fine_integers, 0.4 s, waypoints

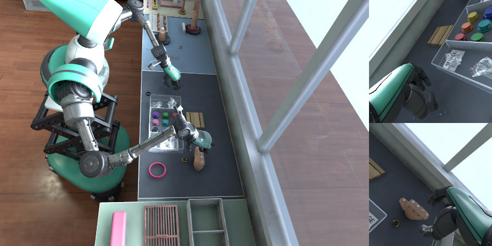R 580 -341 926, 0 1 -100, 97 26 0, 54, tips 15 12 124, 24 81 125, 7 81 125, -10 40 67, -21 39 60. L 468 127 796, 1 0 -100, -89 46 -1, 6, tips 17 -31 106, 18 -62 108, 6 -43 74, -10 -40 66, -22 -39 59. Base. Camera 398 -930 1827, 11 62 -78, 99 0 14
57987,-34075,92635,-19114,-24841,-35,5413,1508,1208,12413,2388,8127,12522,656,8114,12524,-972,3981,6650,-2090,3912,5973,46768,12738,79631,-16309,26775,-89,624,1726,-3125,10634,1813,-6165,10779,616,-4332,7423,-987,-4002,6575,-2168,-3882,5933,0,0,0

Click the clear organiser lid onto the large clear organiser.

58001,-34090,92610,-19112,-24838,-33,5361,1522,1218,12400,2378,8083,12497,654,8124,12546,-979,4024,6600,-2063,3915,5978,46947,12710,77048,-16313,26771,-82,653,1716,-3124,10632,1813,-6170,10788,609,-4404,7478,-993,-4064,6645,-2131,-3941,6007,-5,7,-2
